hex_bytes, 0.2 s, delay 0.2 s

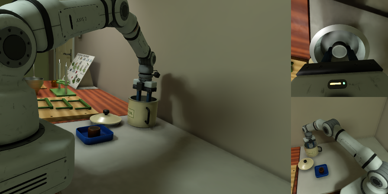R 12 274 1054, 0 100 0, 80 0 -60, 46. Base. Camera 370, 2 22 98, 100 -8 0

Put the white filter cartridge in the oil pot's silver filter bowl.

800800800800800800AC7800800800
